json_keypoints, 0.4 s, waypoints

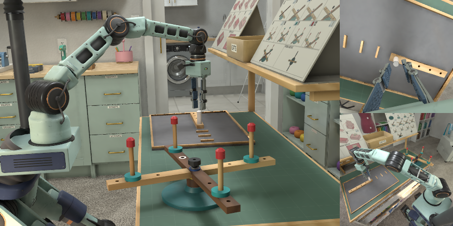R 576 330 855, 0 0 -100, -55 84 0, 36. Base. Camera 336 -1324 1204, 7 97 -22, 100 -8 -4
{"arm": {"points": [576.6, 330.1, 974.9, 591.4, 306.3, 855.0, 561.2, 352.8, 854.9]}, "base": [0.0, 0.0, 0.000]}

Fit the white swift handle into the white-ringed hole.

{"arm": {"points": [577.6, 330.0, 937.3, 592.6, 306.3, 817.4, 562.3, 352.9, 817.2]}, "base": [0.0, -0.1, 0.000]}
